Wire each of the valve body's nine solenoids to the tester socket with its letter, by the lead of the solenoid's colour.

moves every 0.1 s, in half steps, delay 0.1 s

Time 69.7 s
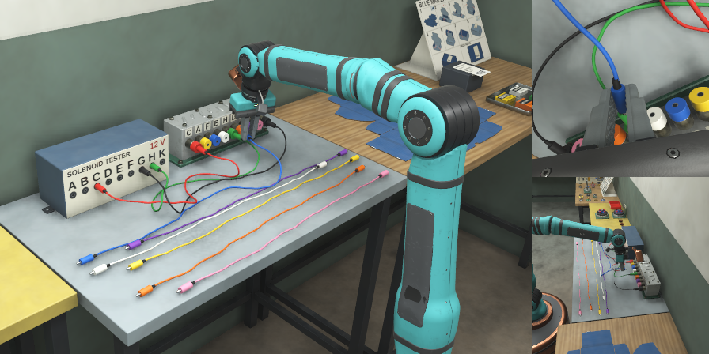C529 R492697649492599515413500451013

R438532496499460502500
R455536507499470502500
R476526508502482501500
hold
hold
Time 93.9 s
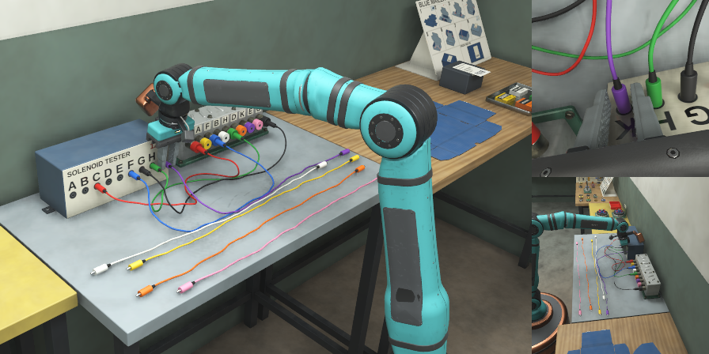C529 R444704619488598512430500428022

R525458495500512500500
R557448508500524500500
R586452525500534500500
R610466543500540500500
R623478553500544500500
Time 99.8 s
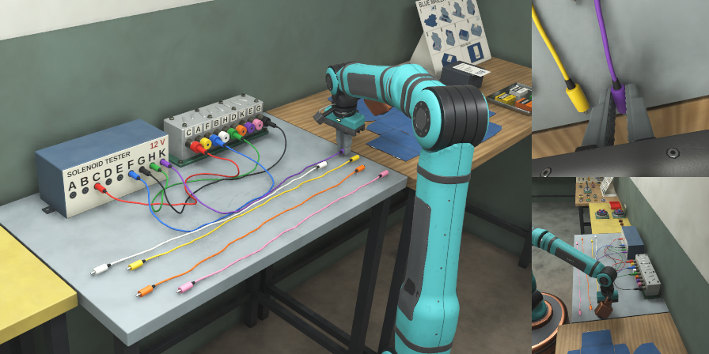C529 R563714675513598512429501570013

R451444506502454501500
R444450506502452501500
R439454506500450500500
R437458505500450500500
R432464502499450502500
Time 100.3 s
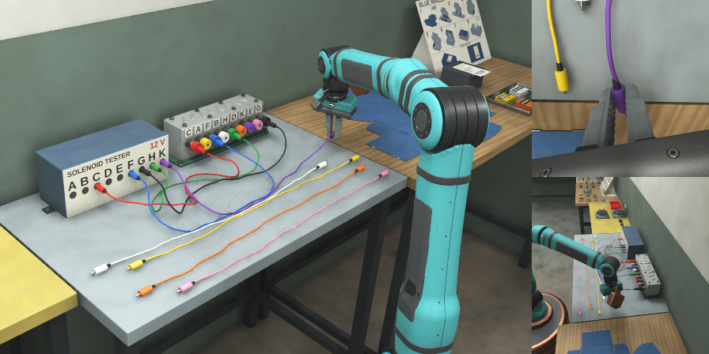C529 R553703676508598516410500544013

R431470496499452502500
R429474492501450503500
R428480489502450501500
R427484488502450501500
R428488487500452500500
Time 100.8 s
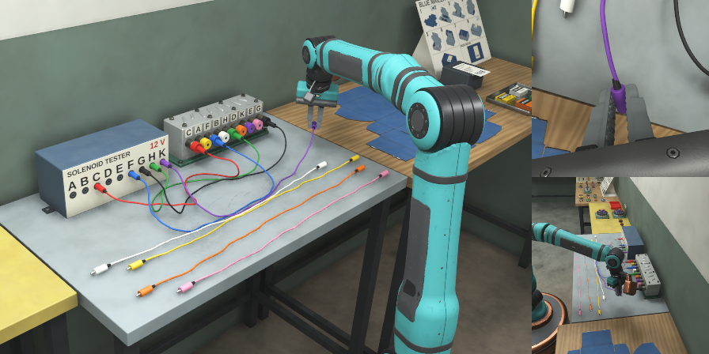C529 R539697676502598517400500508013

R427492484499452502500
R426494481499452502500
R426498481499450502500
R425500483502450501500
R426502486502450501500
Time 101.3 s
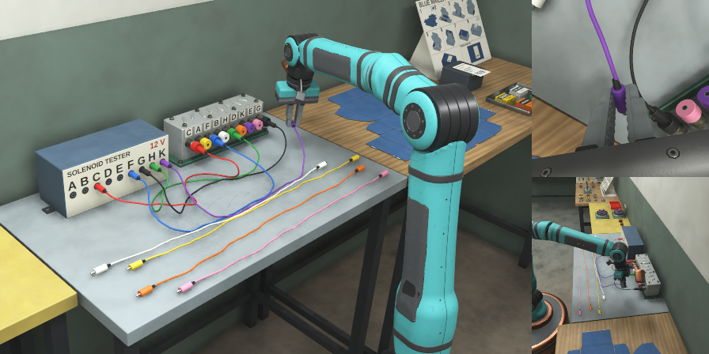C529 R523696673496599517404501472013

R428506487502452501500
R430514490499452502500
R433522497499452502500
R446532506499458502500
R461536513500466500500
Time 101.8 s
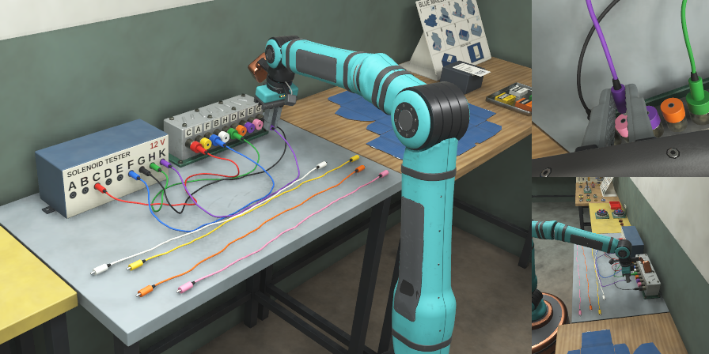C529 R508699671490598514420500440013

R477526509
R490514505500490500500
R498502499
hold
hold
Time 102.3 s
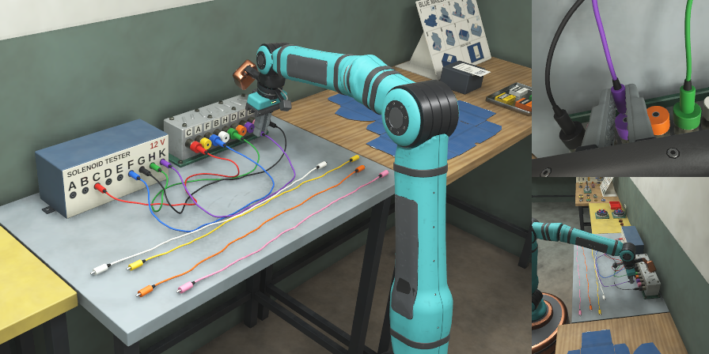C529 R502704673488599512430500428013

hold
R496496502
R493496507
R489498510
R487498513
R487496513
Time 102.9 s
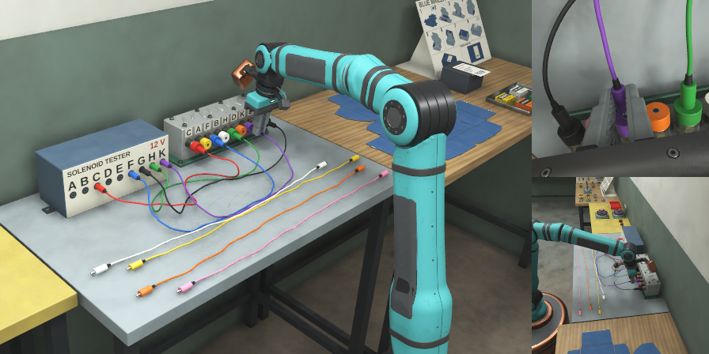C529 R501704674488599512430500428013

R485496512
R485496512
R484498514
hold
hold
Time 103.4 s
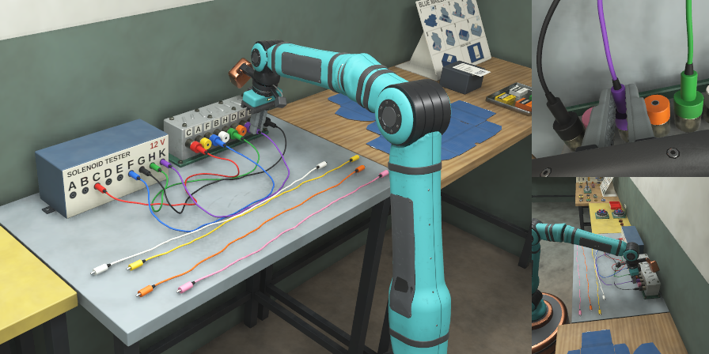C529 R499704676489599511430500428013

hold
R497498501
R502498497
R503498495
hold
hold
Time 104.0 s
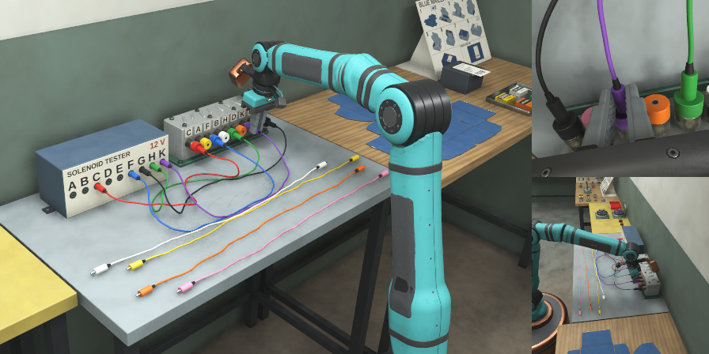C529 R499704676488599512430500428013

R502496497502500501510
hold
hold
hold
R502496497500502500500
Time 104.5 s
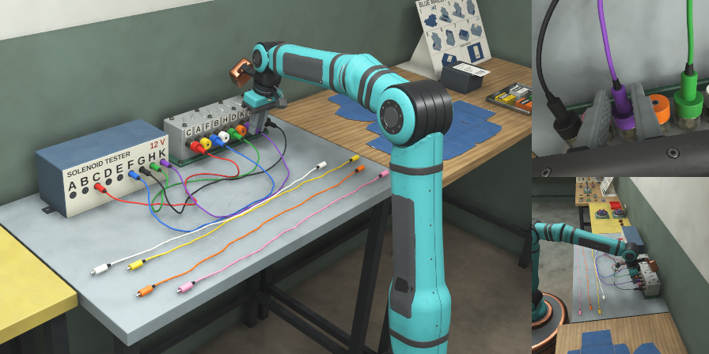C529 R500704676487598513430500428023

R505480492500510500500
R513464487500518500500
R524456482500530500500
R534458477500540500500
R543468473500548500500
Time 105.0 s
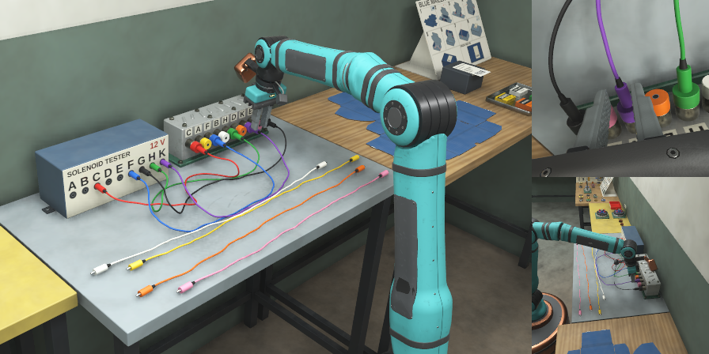C529 R502699674489598514422500437023

R547476471500550500500
R552484472500550500500
R553488470500548500500
R554492471500548500500
R554494471500548500500
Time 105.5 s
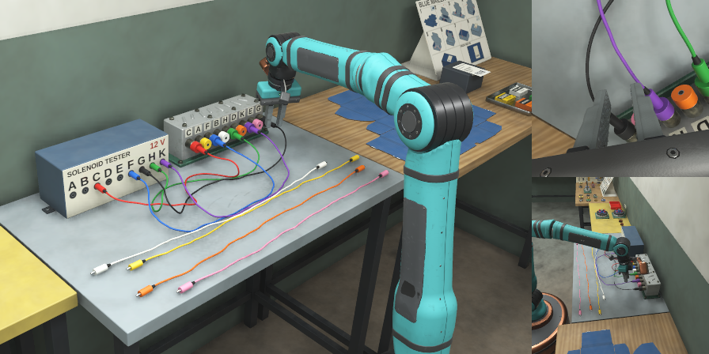C529 R512695669494598517405500469023

R554496471500550500500
R554500471501550498500
R554502471501550498500
R553506473498548499500
R553510473498548499500
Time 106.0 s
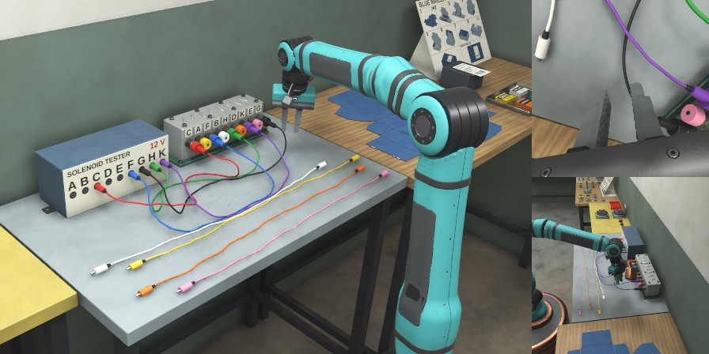C529 R524696663501598518400500505023

R552512472500548500500
R552516472501550498500
R552518472501550498500
R551524473500550500500
R548528474500548500500
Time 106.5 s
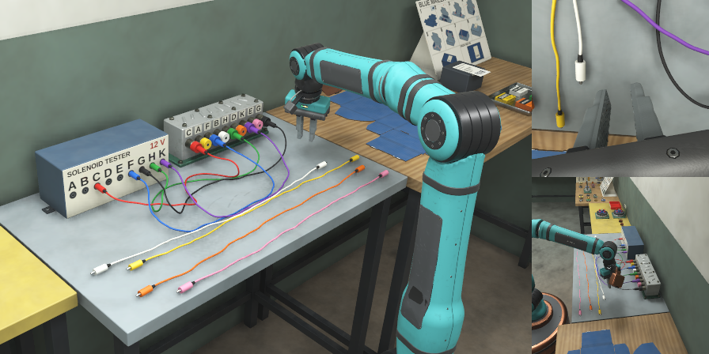C529 R536700657507598516410500544023

R545530474498548499500
R542532475498548499500
R541534477498548499500
R537532479500544500500
R524522485500530500500
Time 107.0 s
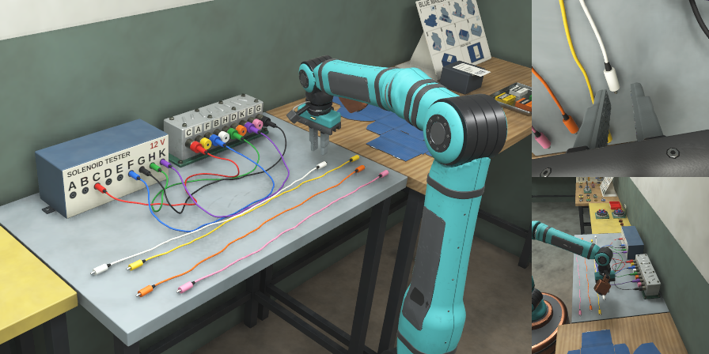C529 R544707653512599512428500570023

R513508491
hold
hold
hold
R498512499501486498500
R497528501501474498500
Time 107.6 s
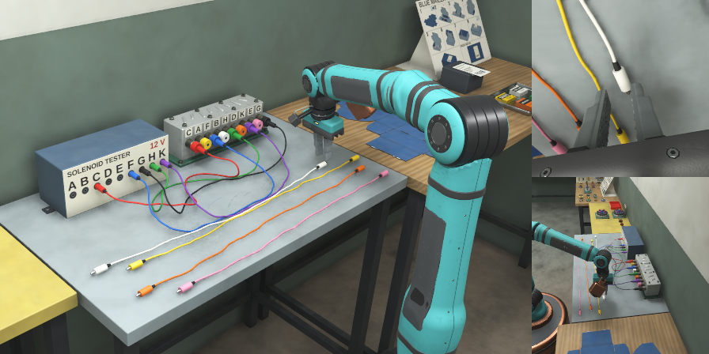C529 R546709652513599511435500576023

R496538500500474500500
R497536501
R498528499
R501518498
R501508498
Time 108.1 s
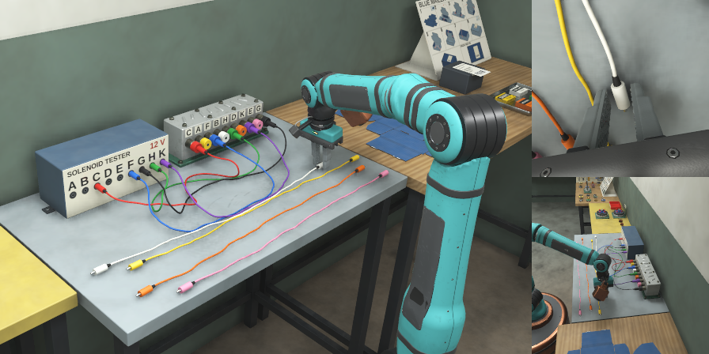C529 R546716653512599512426500567023

hold
hold
R499498497500500500477
hold
hold
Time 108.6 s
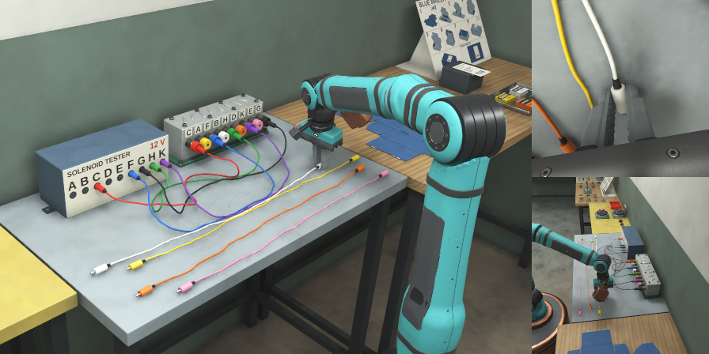C529 R546717653512599512426500568013

hold
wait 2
R497478498500492500500
R491458499500482500500
R476444504502470501500
R462442507502460501500
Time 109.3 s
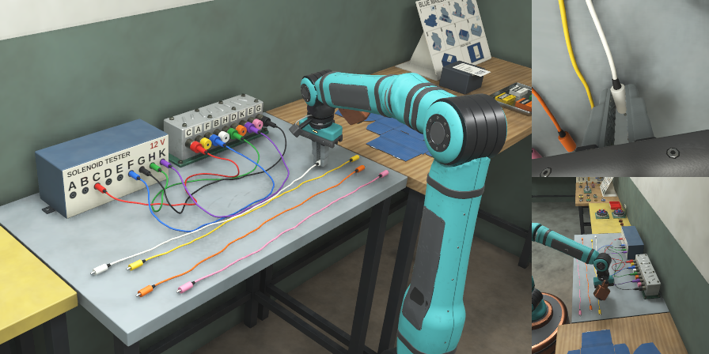C529 R544712653511599513421500561012

R450448511500454500500
R445452512500452500500
R442456512500454500500
R439458510500454500500
R435462508502454501500
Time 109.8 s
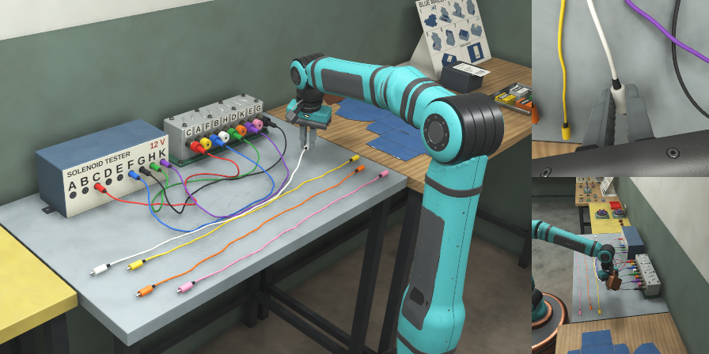C529 R533702656506598516405501531012

R433470504502452501500
R430474502501452503500
R428478497499454502500
R428482494500454500500
R427486491500454500500
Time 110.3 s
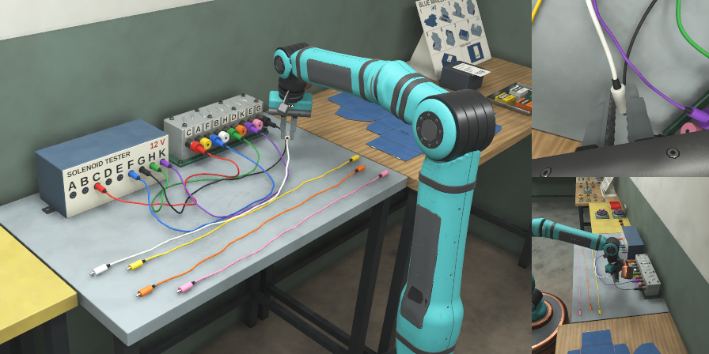C529 R518697656500599517400501497012

R427490488500452500500
R428494487499452502500
R429498485499452502500
R427500484501454503500
R428502487501454503500
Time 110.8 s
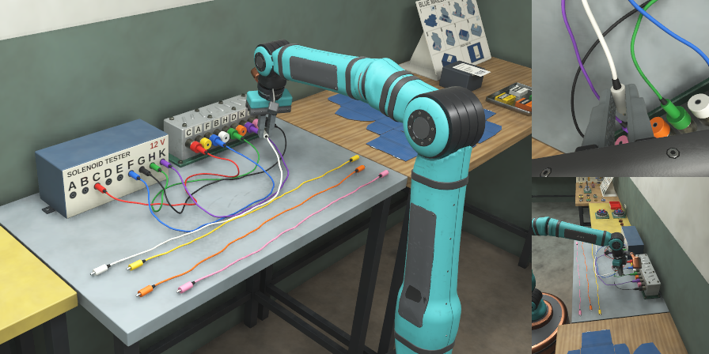C529 R504697654495599516406501466012

R428508489500454500500
R431516496500454500500
R435524501500454500500
R447532509499460502500
R462536514499470502500
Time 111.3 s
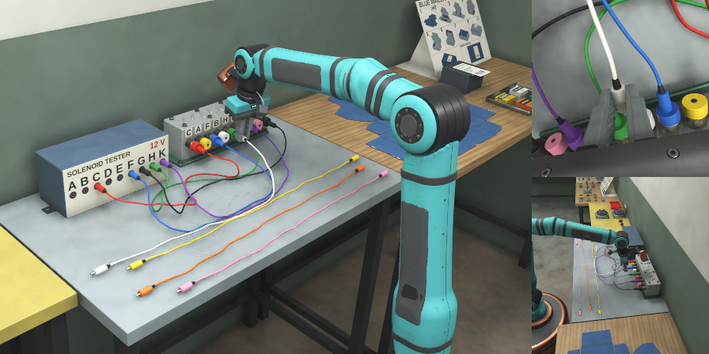C529 R489700653490599514423501436012

R479526510499482502500
hold
hold
hold
R497496501
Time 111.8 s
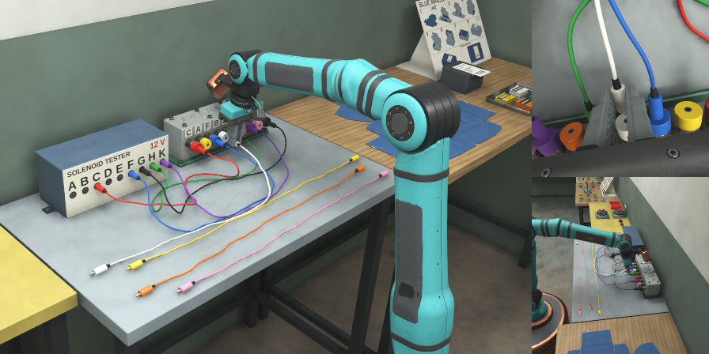C529 R485704655488599512430500428012

R491496506
R486496510
R485496512
R485496512
R485496512
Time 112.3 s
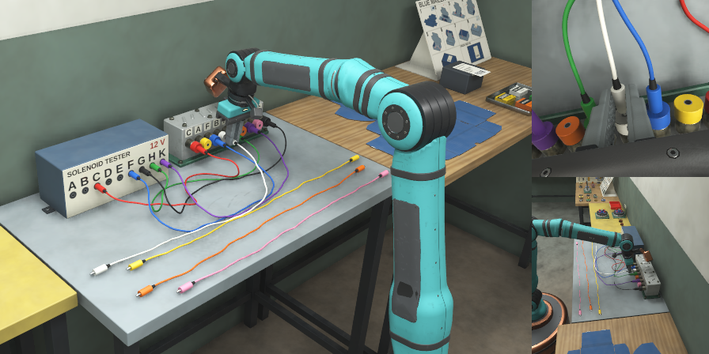C529 R483704657488599512430500429012

R486496510
R486498510
R490498508
hold
hold
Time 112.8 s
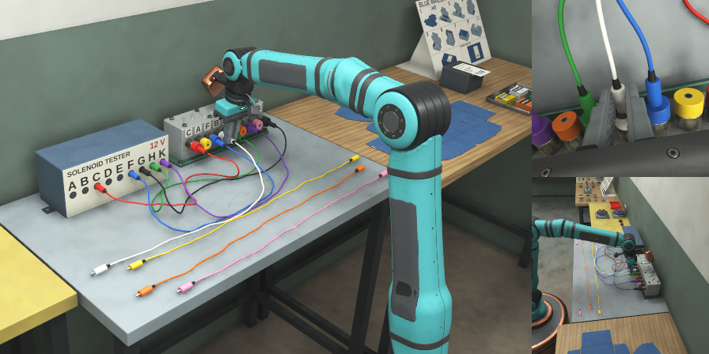C529 R482704658489599511430500428012

R497498501
R502498497
R503498495
hold
hold
R502496494500500500510
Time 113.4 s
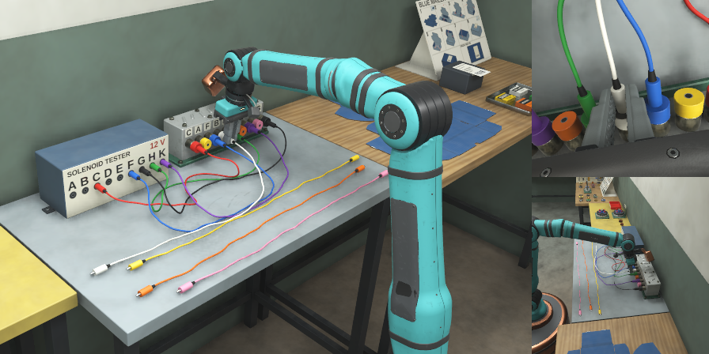C529 R482704658488599512430500429012

hold
hold
R501498498
R502494497502498501500
R503476488502494501500
R503456473500488500500
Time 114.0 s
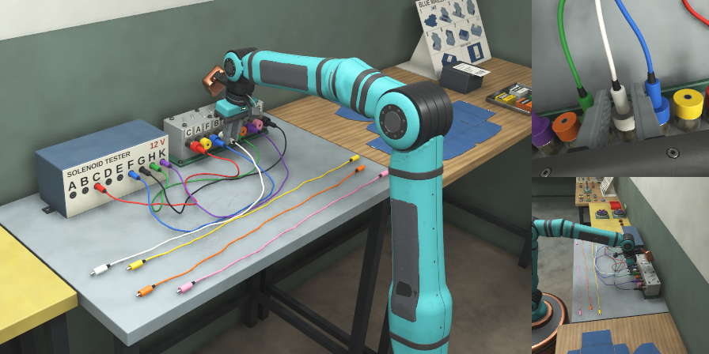C529 R482704658488599512430500428022

R490448441500478500500
R472454411500470500500
R455466385500462500500
R445480374500460500500
R441490374500458500500
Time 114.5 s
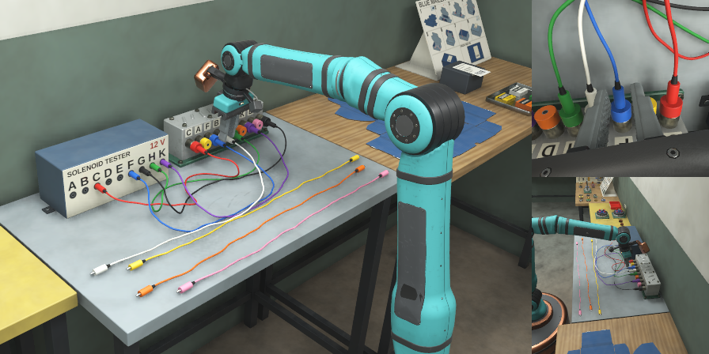C529 R479696645486599510443500418022

R439494373500458500500
R439498373499458502500
R438498372499458502500
R438498372499458502500
R438498372499458502500
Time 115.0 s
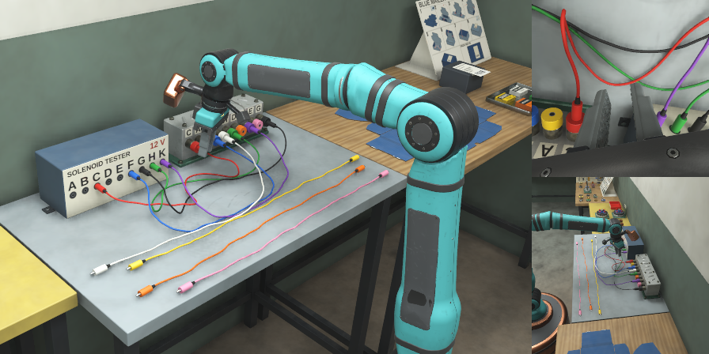C529 R465695616484599505473501404022

R438498372497458501500
R439498373497458501500
R438498372498458499500
R439498373500458500500
R438500372499458502500
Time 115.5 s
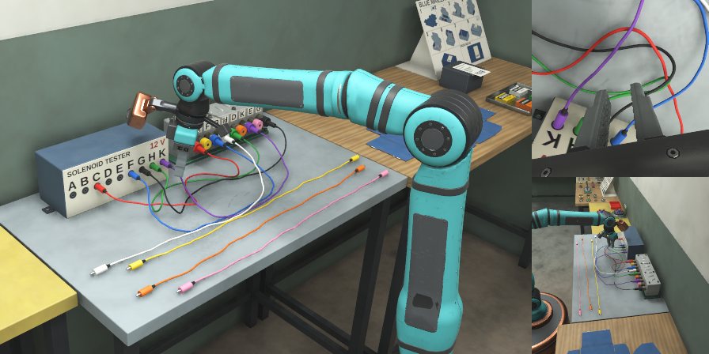C529 R453695592483599500501501400022

R439500373499458502500
R439504373497458501500
R439508373497458501500
R439516373497458501500
R438522374499458502500
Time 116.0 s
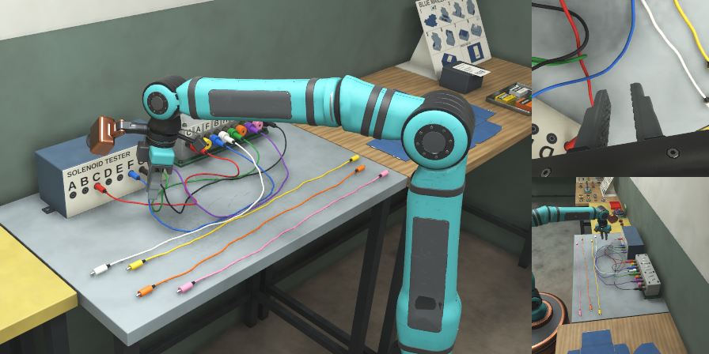C529 R439696563484599495534500406022

R442530377499458502500
R443536378497458501500
R446542382497460501500
R447544387497460501500
R455540404499466502500
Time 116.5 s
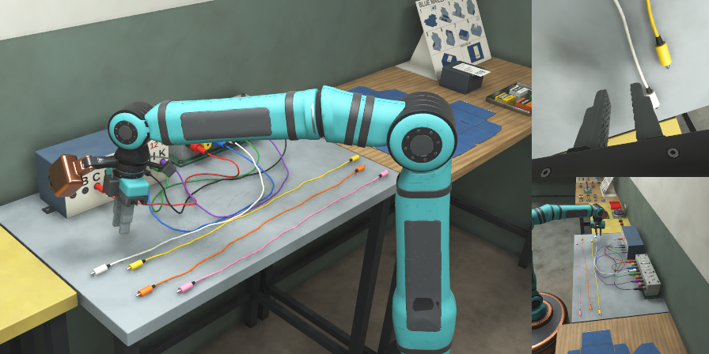C529 R429702539486599490558500419022

R465534425500474500500
R482520455500484500500
hold
hold
hold
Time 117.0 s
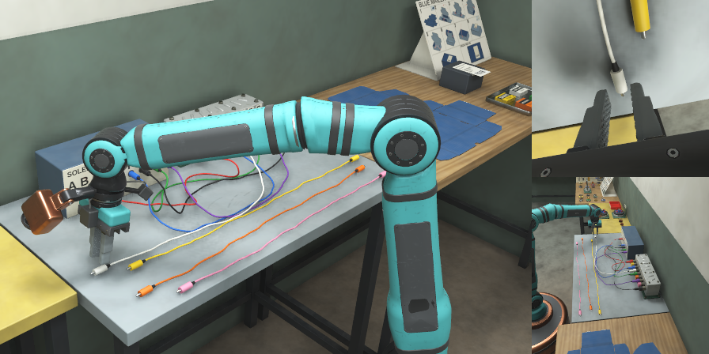C529 R422709525489599488572500431022

hold
hold
hold
R503496502
hold
hold
R503498502
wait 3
R503510502499498502500
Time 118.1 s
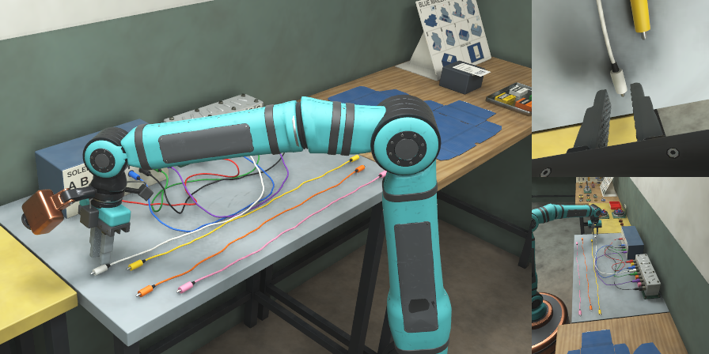C529 R422709525488599488572500431022

R503524502
R502534504
R502534501
R502528501
R503518499
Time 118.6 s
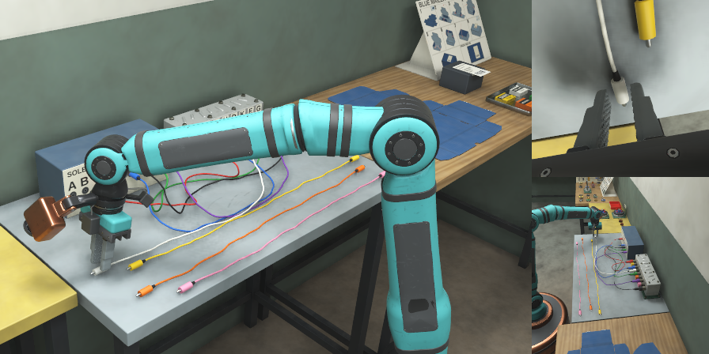C529 R422714525488598488573500431022

R502508501
hold
hold
R503498499500500500478
hold
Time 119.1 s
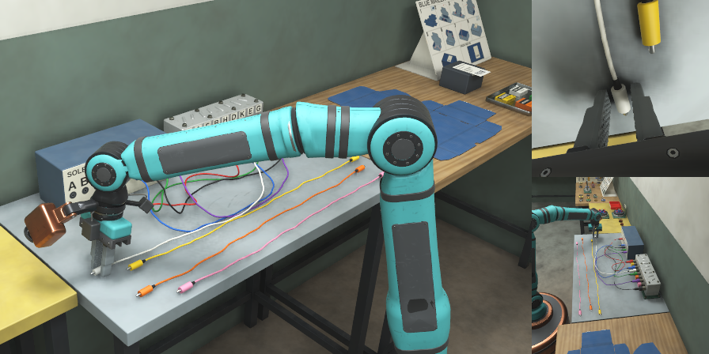C529 R422717525488598488573500431022

hold
hold
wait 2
R501478506500508500500
R499460509500518500500
R494446520500532500500
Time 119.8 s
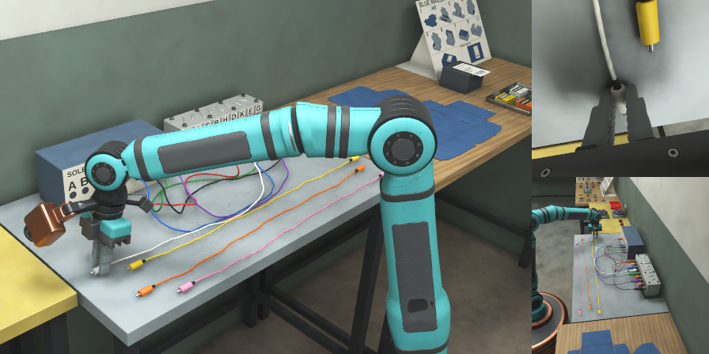C529 R422715526488599488570500428013

R490446530500540500500
R486450541500546500500
R484454547500548500500
R482458550500548500500
R482460550502548501500
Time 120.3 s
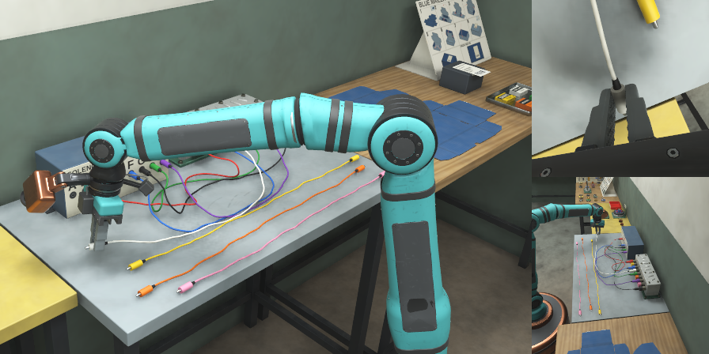C529 R418705534485599492543499410013

R482464553502548501500
R483466556502548501500
R485472560500548500500
R487474561500548500500
R491480561500548500500
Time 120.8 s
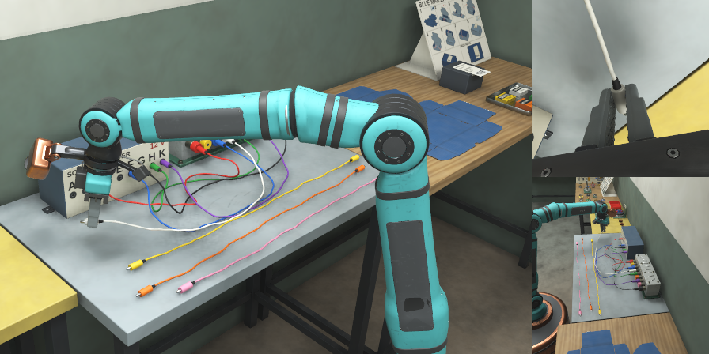C529 R415699544483599497513500401013

R492482564502548501500
R497488564502548501500
R497490564502548501500
R498494565500548500500
R498498565500548500500
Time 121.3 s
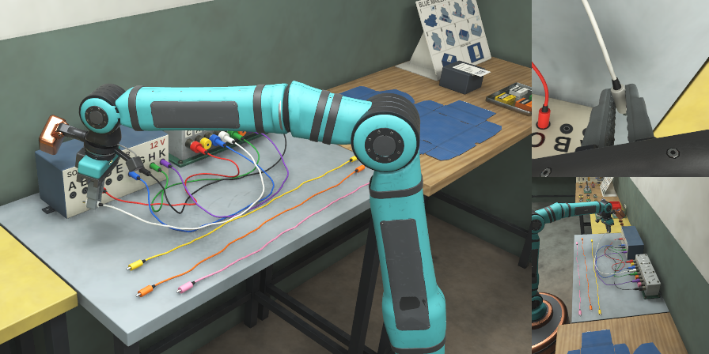C529 R413696557483598504477500403013

R495504566500548500500
R494508565503548499500
R491516561503548499500
R489526555501548498500
R485534545500542500500
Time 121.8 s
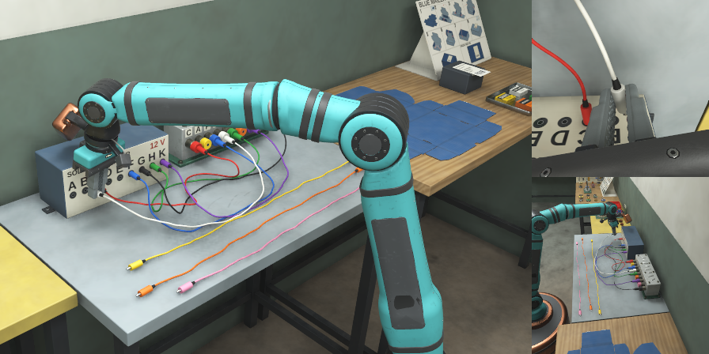C529 R411699571486599510445500417013

R484534532500532500500
R488524518502520501500
hold
hold
hold
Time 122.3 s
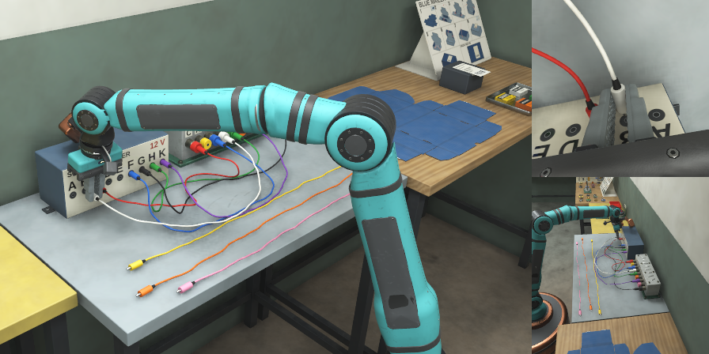C529 R408704576488598512430500428013

hold
R497502505491500492500
R492504509485500486500
R487504513485500486500
R486502515
R489496514
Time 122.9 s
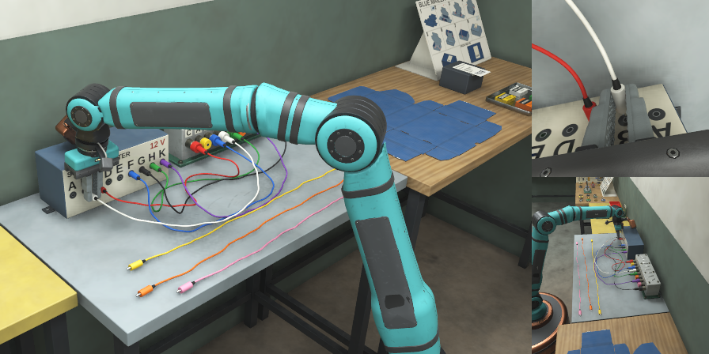C529 R406705577494600507430500428013

R485496519
R481498521
R480498523
R481500521
hold
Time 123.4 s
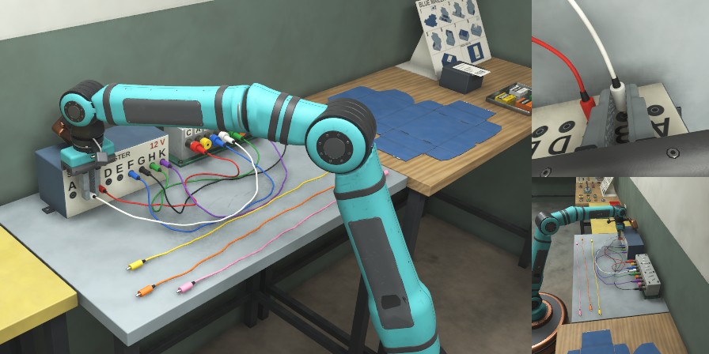C529 R405705578498600503430500428013

hold
hold
hold
R495504508
R501504503
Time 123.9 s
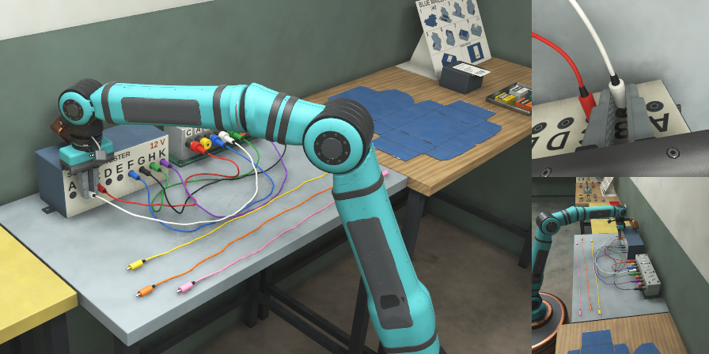C529 R405704578498600503430500428013

hold
R502502504
hold
hold
R504498500509500508500
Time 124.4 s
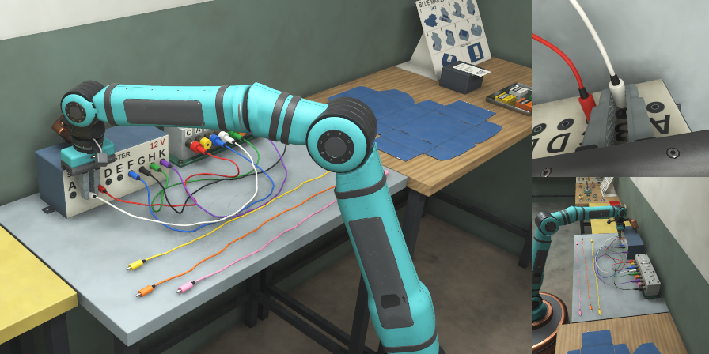C529 R405705579495600504430500428013

R508498495515500514500
R512494493522500521500
R511488490523500524500
R509488494518500521500
hold
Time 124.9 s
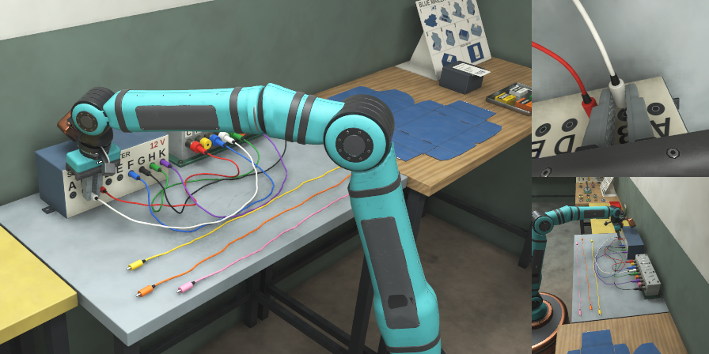C529 R406704578484597516430500428013

hold
R502498501500500500500
hold
hold
R500498504
R495498508502500501500
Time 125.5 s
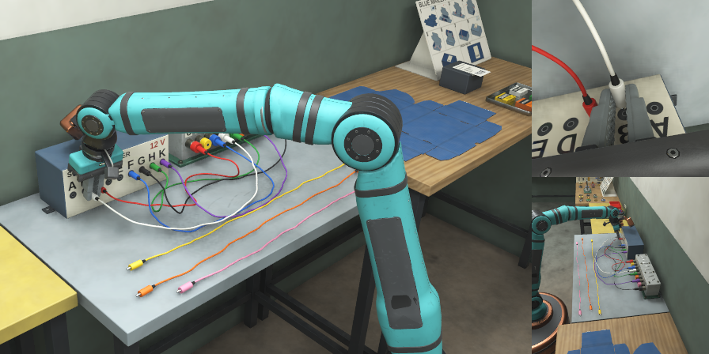C529 R406704577481596518430500428013

R490498512
R489498514
R487496516
R487500516
R489500514
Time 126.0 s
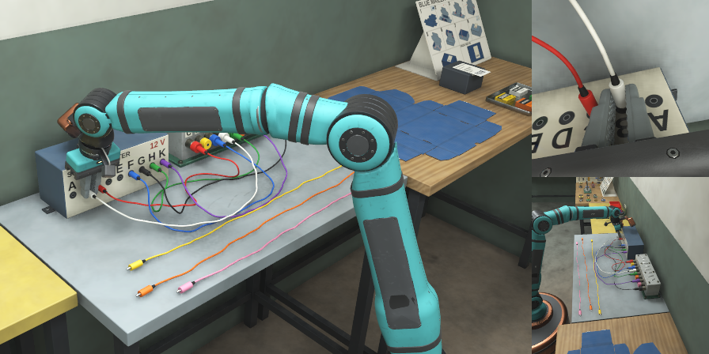C529 R404704580481596519430500428013

R490500512
hold
hold
R498500503
R503500499502500504510
hold
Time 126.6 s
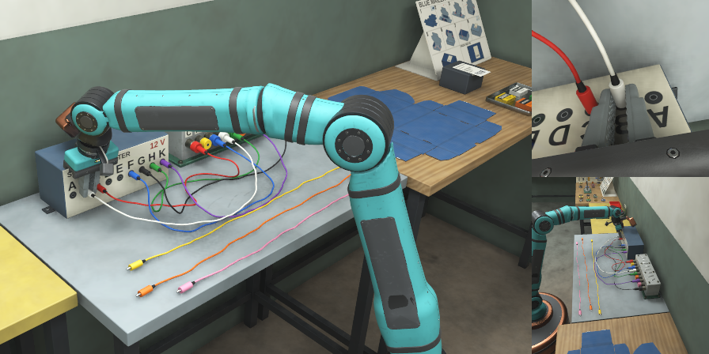C529 R404704580482597518430500428013

hold
hold
R502498501500500500500
R504500498497500498500
R506502494496500495500
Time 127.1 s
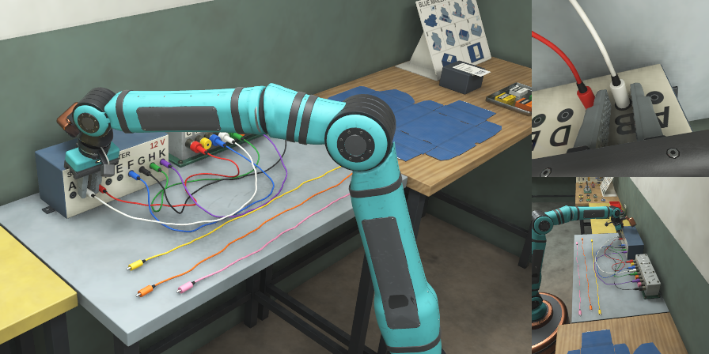C529 R404704580481596519430500428023

R509502494493500493500
R510500492493500493500
hold
hold
hold
